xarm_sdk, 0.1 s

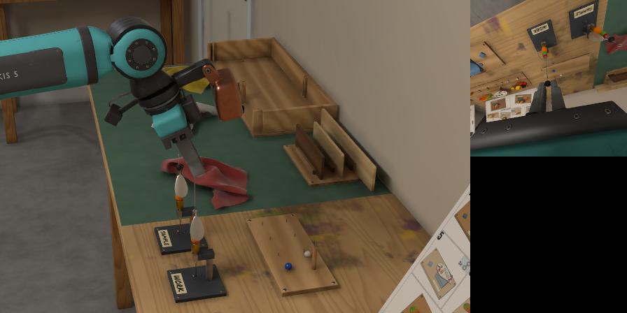R 514 180 241, 39 8 -92, -20 98 0, 11. Camera 643 -936 826, -5 89 -45, 100 6 1
arm.set_servo_cartesian([513.9, 179.9, 240.6, -179.9, 23.6, -168.1])
arm.set_gripper_position(83)

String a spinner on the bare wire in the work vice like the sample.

arm.set_servo_cartesian([513.9, 179.9, 239.5, -179.8, 23.6, -168.2])
arm.set_gripper_position(55)
